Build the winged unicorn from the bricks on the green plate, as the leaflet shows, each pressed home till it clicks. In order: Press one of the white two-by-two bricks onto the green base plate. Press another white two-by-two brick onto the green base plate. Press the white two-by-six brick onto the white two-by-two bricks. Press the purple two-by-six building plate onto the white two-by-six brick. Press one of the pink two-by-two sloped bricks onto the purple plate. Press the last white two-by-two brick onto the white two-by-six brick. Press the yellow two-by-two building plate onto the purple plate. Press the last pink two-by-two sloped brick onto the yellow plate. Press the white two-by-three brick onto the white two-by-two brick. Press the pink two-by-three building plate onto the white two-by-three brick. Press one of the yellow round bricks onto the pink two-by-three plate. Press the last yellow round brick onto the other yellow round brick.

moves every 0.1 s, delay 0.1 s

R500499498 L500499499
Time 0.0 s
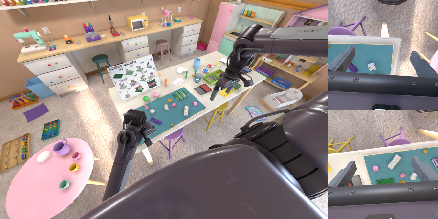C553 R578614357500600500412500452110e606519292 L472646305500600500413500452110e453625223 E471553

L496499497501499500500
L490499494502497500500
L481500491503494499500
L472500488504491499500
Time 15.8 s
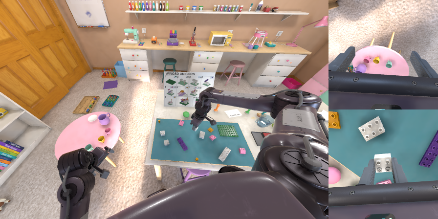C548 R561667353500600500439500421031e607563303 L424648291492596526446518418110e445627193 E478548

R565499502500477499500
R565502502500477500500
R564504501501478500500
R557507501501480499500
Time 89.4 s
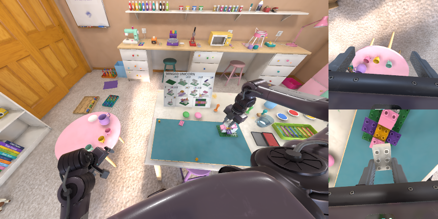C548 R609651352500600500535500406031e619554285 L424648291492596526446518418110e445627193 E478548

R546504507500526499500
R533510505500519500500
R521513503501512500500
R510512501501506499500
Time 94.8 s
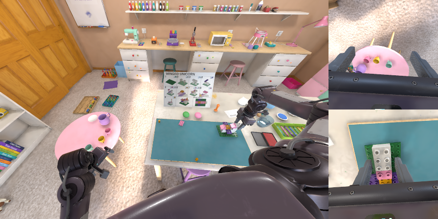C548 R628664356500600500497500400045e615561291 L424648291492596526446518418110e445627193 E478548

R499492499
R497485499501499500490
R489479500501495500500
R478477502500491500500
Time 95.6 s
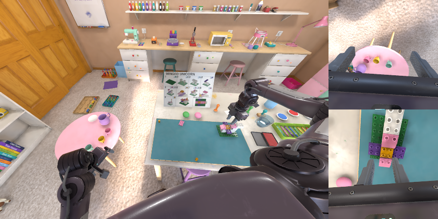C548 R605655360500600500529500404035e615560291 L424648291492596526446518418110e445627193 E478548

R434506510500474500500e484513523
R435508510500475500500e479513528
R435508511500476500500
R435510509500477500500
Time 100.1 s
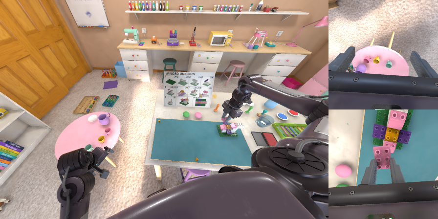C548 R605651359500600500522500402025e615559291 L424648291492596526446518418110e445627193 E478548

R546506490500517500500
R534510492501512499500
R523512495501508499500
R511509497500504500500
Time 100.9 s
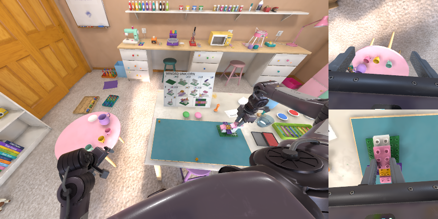C548 R625657356500600500498500400025e616558289 L424648291492596526446518418110e445627193 E478548

R499499498
R499500499
R499501499
R499501499
R499501499
R499501498
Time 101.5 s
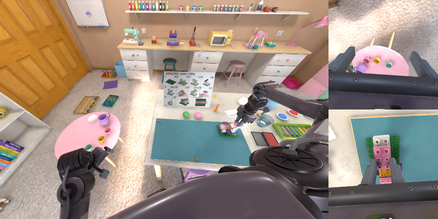C548 R625658356500600500498500400025e616558289 L424648291492596526446518418110e445627193 E478548

hold
R500500498
hold
hold
R500504499
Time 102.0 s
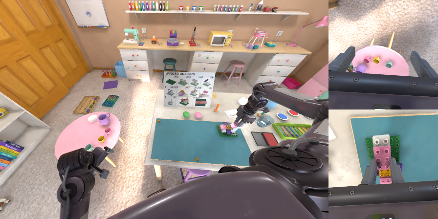C548 R625659356500600500498500400025e616558289 L424648291492596526446518418110e445627193 E478548

R500509499
R500513499
R500516499
hold
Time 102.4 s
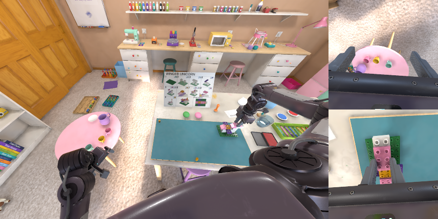C548 R626660357500600500498500400025e617559291 L425648291493596527446519418110e446627194 E478548

hold
R500511498
R500508498
R500504498
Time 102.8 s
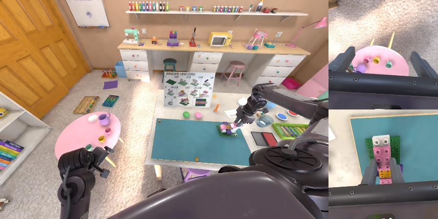C548 R626660357500600500498500400025e617560291 L425648291493596526446518418110e446627194 E478548

R500501498500500500500
hold
hold
hold
R499500499500500500510
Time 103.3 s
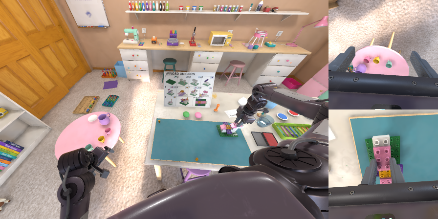C548 R625660356500600500498500400025e616559289 L424648291492596526446518418110e445627193 E478548

hold
hold
hold
hold
hold
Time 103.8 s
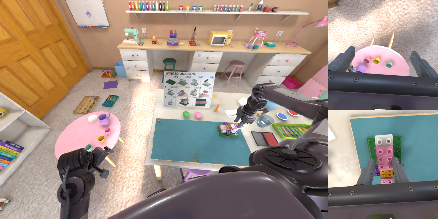C548 R625660356500600500498500400035e616559289 L424648291492596526446518418110e445627193 E478548

R499497498
R499491498
R493485494500501500493
R482485487
R470488479500501500500
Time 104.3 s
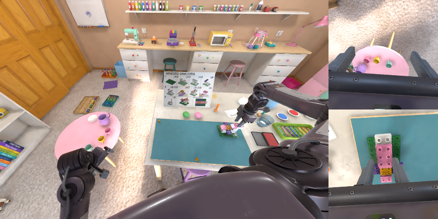C548 R624657355500600500497500400035e617557287 L424648290492596526446518418110e445627193 E478548

R460494472500502500500
R454499467500503500500e507489483
R451503466500503500500e506494485
R449506465500502500500
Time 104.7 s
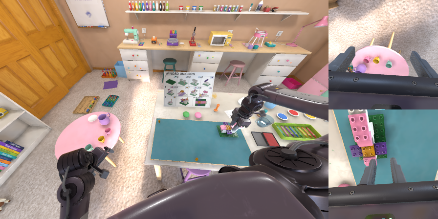C548 R608654344500600500494500400028e621550280 L424648291492596526446518418110e445627193 E478548

R449508465500502501500
R449510464500503501500
R450511464500503500500
R449513465500502500500
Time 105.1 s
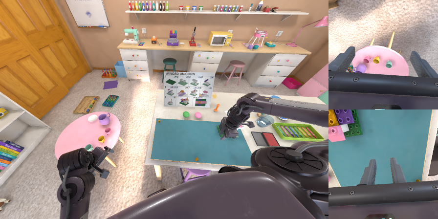C548 R586658329500600500490500401028e621549277 L424648291492596526446518418110e445627193 E478548

R450514465499502500500
R453514467
R457515470500501501500
R463514474
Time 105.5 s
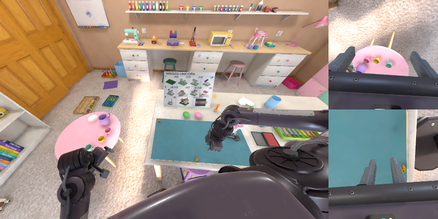C548 R562665313500600500487500401028e618557286 L424648291492596526446518418110e445627193 E478548

R471512479500501500500
R480509485500501500500
R487506490
R493503495
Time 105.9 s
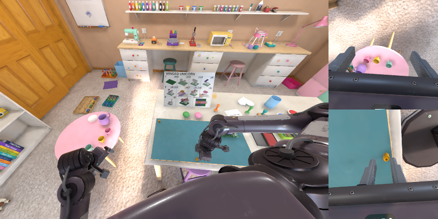C548 R552669305500600500486500401028e615563291 L424648291492596526446518418110e445627193 E478548

R497501498
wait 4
R500500499
hold
hold
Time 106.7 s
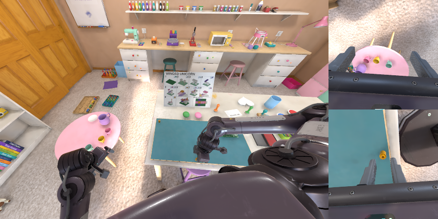C548 R550671304500600500485500401028e614564292 L424648291492596526446518418110e445627193 E478548

hold
R500506499
R501512499
R501517499
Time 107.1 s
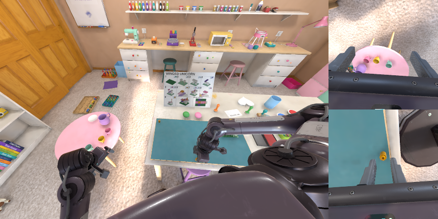C548 R550673304500600500486500401028e614565292 L424648291492596526446518418110e445627193 E478548

R500519499
R499514499
R499507499500500500472
hold
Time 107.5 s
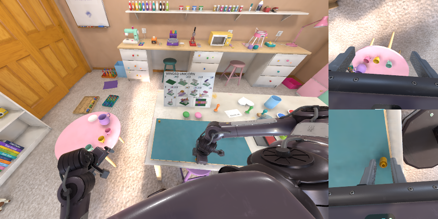C548 R550680304500600500486500401028e612569294 L424648291492596526446518418110e445627193 E478548

R500500499
hold
hold
hold
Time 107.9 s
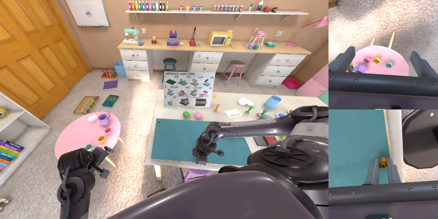C548 R550680304500600499486499401015e612569294 L424648291492596526446518418110e445627193 E478548

R500498499
R500493499
R500487499
R503478501
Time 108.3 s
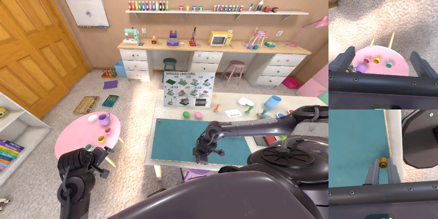C548 R551678304500600499486499401015e613568293 L424648291492596526446518418110e445627193 E478548

R508471505501501500500
R519467511500503500500
R531465518500505500500
R541468524500506500500
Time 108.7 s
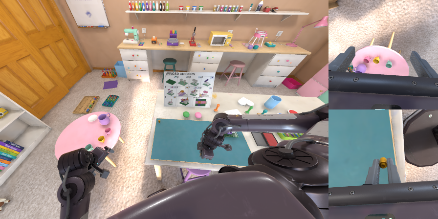C548 R557665308500600500482500402015e617560289 L424648291492596526446518418110e445627193 E478548

R547473528500507500500
R550478530500507500500e508482475
R552482531500507500500
R553486531500508499500
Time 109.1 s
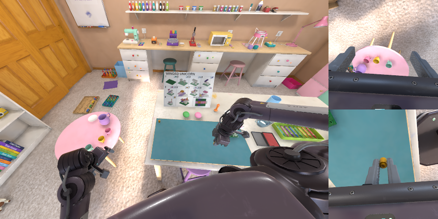C548 R581653323499600500471500404015e622547274 L424648291492596526446518418110e445627194 E478548

R553488531500508499500
R553490532500508500500
R554493532500508500500
R553496532501507499500
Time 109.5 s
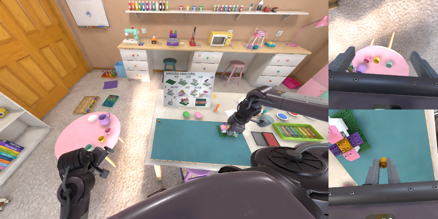C548 R601650336499600499461499408015e622546273 L424648291492596526446518418110e445627194 E478548

R552498531501507499500
R548502528500507499500
R541505524500506499500
R531509517501505499500
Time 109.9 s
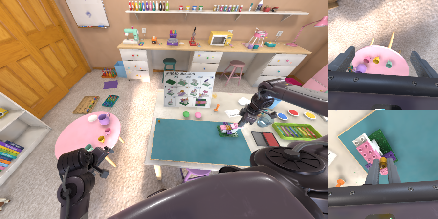C548 R623650349499600499452499413015e620550280 L424648291492596526446518418110e445627193 E478548

R521511511501503499500
R510510505
R502507501
hold
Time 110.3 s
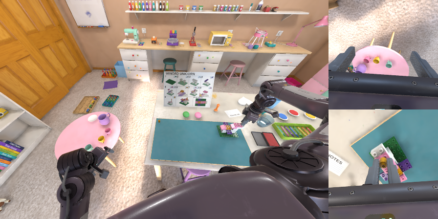C548 R631655354500600500448500414015e617556286 L424648290492596526446518418110e445627193 E478548

R500500498500501500500
hold
R499499499
hold
hold
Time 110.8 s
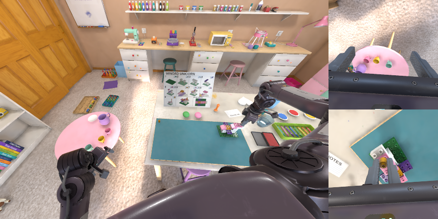C548 R631655354500600500448500415015e617557287 L424648291492596526446518418110e445627193 E478548

hold
R499498498
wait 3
R499499497
R500500495
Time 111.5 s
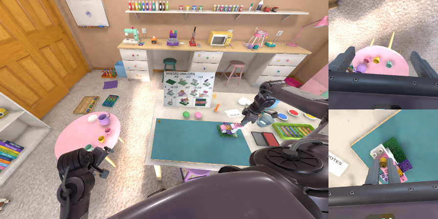C548 R631655354500600500448500415015e617556287 L424648291492596526446518418110e445627193 E478548

hold
hold
R499500498
R499502498
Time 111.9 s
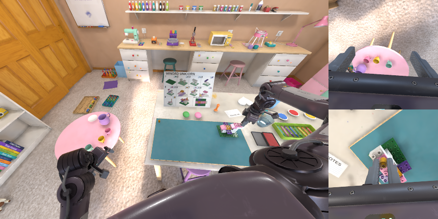C548 R631655353500600500448500415015e618556286 L424648291492596526446518418110e445627193 E478548

R499502498
R500502499
hold
hold
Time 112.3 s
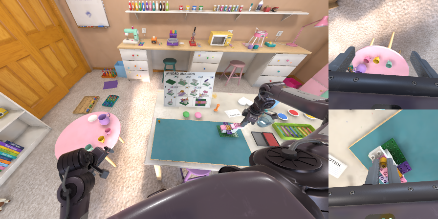C548 R631657353500600500448500415015e618556287 L424648291492596526446518418110e445627193 E478548

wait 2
R499501498
R499503498
R499505499
R499505499
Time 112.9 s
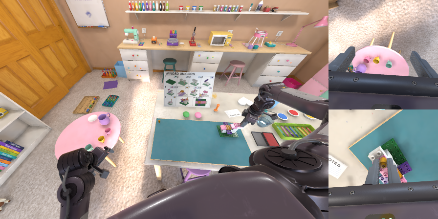C548 R631657353500600500448500415015e618557287 L424648291492596526446518418110e445627193 E478548

hold
hold
R499502498
R499500498
hold
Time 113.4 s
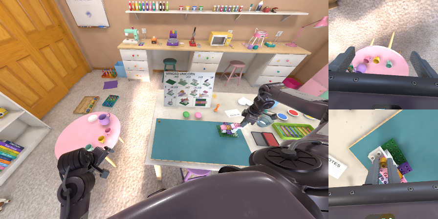C548 R631657353500600500448500415015e618557287 L424648291492596526446518418110e445627194 E478548

hold
hold
R499500499500500500514
hold
hold
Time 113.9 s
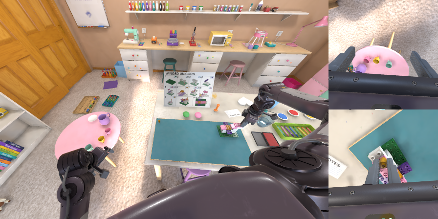C548 R631657353500600500448500415015e618557287 L424648291492596526446518418110e445627193 E478548

hold
hold
hold
R499495498
